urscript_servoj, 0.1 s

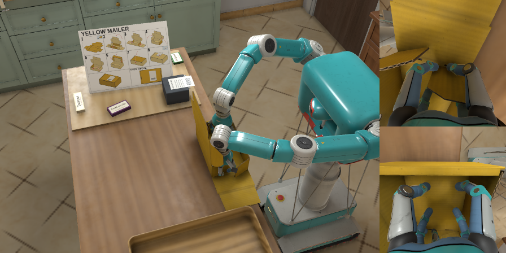R joints 125 21 -126 60 -34 69 87, 560 -57 51, 1 -1 -100, -69 72 -2, 65, tips 0 -39 123, 40 0 123, 0 39 123, -40 0 123. L joints 99 20 -75 34 -82 96 91, 605 105 27, -10 -3 -99, 55 83 -8, 26, tips 0 20 123, 20 0 123, 0 -20 123, -20 0 123. Torso joints 323. Base. Camera 986 1001 1329, -18 -66 -73, -96 28 -2
servoj([2.1878, 0.3706, -2.2002, 1.0545, -0.5999, 1.2021, 1.5181]) # right
rq_move(123) # right
set_thumb([0.000, -0.039, 0.123]) # right
set_index([0.040, 0.000, 0.123]) # right
set_middle([0.000, 0.039, 0.123]) # right
set_ring([-0.040, 0.000, 0.123]) # right
servoj([1.7221, 0.3542, -1.3005, 0.6019, -1.4235, 1.6836, 1.5820]) # left
rq_move(202) # left
set_thumb([0.000, 0.020, 0.123]) # left
set_index([0.020, 0.000, 0.123]) # left
set_middle([0.000, -0.020, 0.123]) # left
set_ring([-0.020, 0.000, 0.123]) # left
set_torso([0.323])
set_base([0.000, 0.000, 0.0000])

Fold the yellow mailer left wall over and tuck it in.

servoj([2.1491, 0.3577, -2.2118, 1.0760, -0.6175, 1.1445, 1.5306]) # right
rq_move(121) # right
set_thumb([0.000, -0.040, 0.123]) # right
set_middle([0.000, 0.040, 0.123]) # right
servoj([1.7327, 0.4798, -1.2947, 0.8705, -1.4466, 1.6301, 1.7203]) # left
set_ring([-0.020, 0.000, 0.124]) # left
set_base([0.000, 0.000, -0.0004])
